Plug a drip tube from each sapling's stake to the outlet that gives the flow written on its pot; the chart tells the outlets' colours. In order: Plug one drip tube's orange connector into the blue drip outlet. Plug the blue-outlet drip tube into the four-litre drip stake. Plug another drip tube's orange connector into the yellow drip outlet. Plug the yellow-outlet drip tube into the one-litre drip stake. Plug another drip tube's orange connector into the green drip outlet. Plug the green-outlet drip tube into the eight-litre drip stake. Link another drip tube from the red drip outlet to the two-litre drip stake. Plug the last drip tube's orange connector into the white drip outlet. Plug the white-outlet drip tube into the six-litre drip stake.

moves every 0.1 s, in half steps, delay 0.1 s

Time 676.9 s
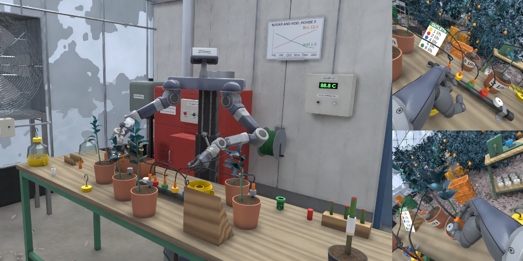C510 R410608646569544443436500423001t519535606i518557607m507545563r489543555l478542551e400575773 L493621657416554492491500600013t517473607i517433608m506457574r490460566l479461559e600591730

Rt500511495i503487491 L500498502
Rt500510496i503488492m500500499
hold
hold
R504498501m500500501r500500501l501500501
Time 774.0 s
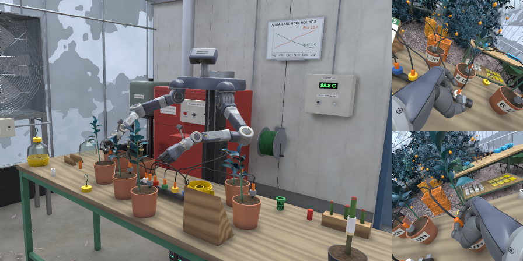C510 R382611692541551424414495450002t518534606i518558608m506546562r490544556l478542551e400567817 L452612669417554514517500599014t517473606i517433608m507456575r490460566l479461560e574586711

R502500500500500498500
R502502500501500496500t500508496i502490493
R502504502t500507497i502491494
R502506502t500506498i502492495
R501506504t500505498
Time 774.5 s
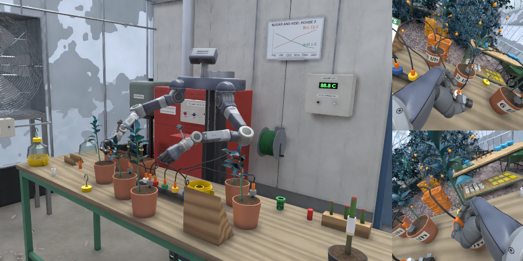C510 R382613691542550425414497450003t517534606i519558608m506546562r490544556l478542551e401568817 L452612669417554514517500599014t517473606i517433608m507456575r490460566l479461560e574586711

R501506504i501493495
R499506506t500505498
R498506508t500506498i501492495
R498508508t500507497i502491494
R501508506t500509496i502490494
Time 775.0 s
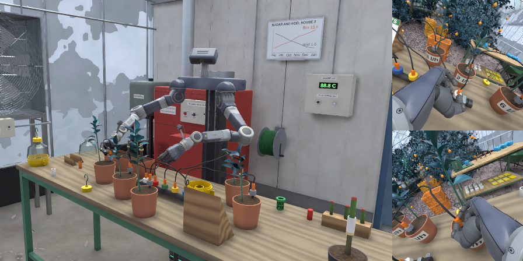C510 R382614692542550424414497450003t518534606i518558607m506546562r490544556l478542551e401571818 L452612669417554514517500599014t517473606i517433608m507456575r490460566l479461560e574586710

Rt499510495i502489493
Rt499511495i502488493
Rt500512494i503487492
hold
hold
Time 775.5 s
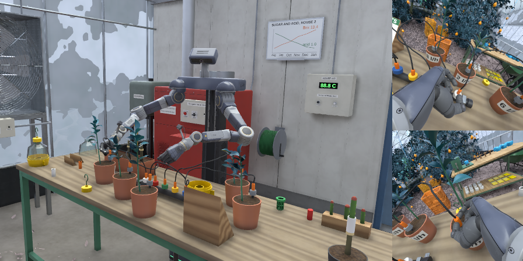C510 R381614693542550424414497450003t519534606i518558607m506546562r490544556l478542551e402571818 L452612669417554514517500599014t517473606i517433608m507456575r490460566l479461560e574586710

hold
R503510505t499515493i503485491r500499500
R503516505t501522487i505479485m500499501r500499501
R503516505t501524485i505478483
R504512503502498498500t501525484i505477482
R502506500r500501499
